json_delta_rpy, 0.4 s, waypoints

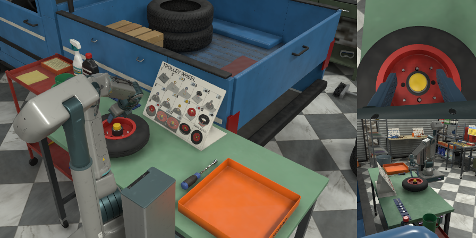R 402 -374 1030, 58 -3 -82, -5 -100 1, 63. Base. Camera -630 501 1939, 50 -65 -57, -79 -62 1

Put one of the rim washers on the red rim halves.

{"arm": {"position": {"x": 0.1, "y": 0.1, "z": 0.1}, "rotation": {"roll": 0.0, "pitch": -0.1, "yaw": 0.0}}, "base": {"forward": 3.2, "left": 0.0, "turn_left": 0.3}}
